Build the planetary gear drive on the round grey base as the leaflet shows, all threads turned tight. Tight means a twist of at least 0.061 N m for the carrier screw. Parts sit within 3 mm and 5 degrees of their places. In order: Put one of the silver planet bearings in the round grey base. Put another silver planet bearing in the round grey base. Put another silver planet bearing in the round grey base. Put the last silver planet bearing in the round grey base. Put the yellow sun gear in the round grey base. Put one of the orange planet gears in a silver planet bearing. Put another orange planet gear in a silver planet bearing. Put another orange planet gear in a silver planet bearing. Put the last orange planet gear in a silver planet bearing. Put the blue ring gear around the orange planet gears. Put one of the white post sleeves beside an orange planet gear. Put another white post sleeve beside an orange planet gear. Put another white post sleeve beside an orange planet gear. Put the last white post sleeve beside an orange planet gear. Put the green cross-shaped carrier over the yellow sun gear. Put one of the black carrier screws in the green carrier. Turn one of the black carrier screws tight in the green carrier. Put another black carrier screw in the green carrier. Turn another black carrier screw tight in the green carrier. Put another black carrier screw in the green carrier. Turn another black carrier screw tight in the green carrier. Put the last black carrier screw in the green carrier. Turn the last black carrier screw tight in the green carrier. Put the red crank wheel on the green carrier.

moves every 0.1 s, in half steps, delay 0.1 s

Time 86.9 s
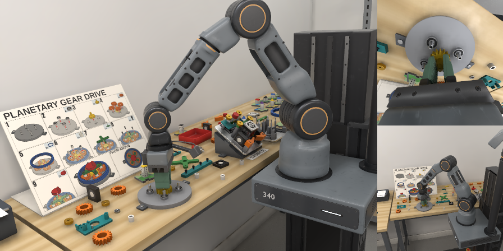C517 R476612479500600500488500401020e537505488

hold
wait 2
R500492500
R500484500
R500470500
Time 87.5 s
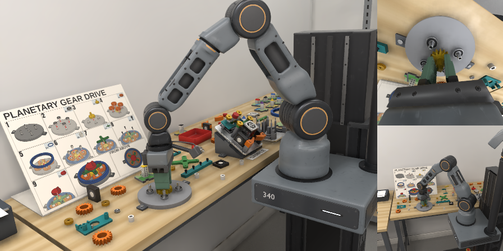C517 R476611479500600500488500401020e537504488

R496460501500500500507
R474454507
R448454514500502500524
R429472520
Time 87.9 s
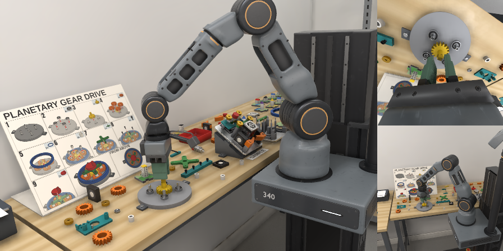C517 R474603480500600500488500401020e540503489

R418492524500500500533
R411502527
R413506527
R426524522
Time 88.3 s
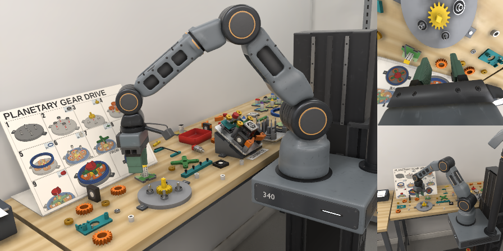C517 R456600485501600500487500401047e529509491

R442540517
R465542509
R487532504
R500516500
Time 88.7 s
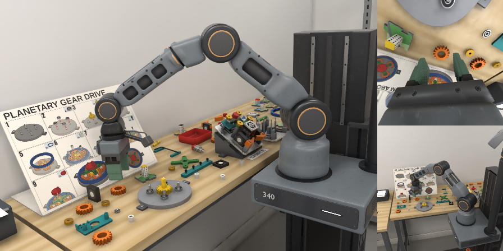C517 R444606489501600500487500401053e518519492

hold
hold
hold
hold
R498508500500496500500
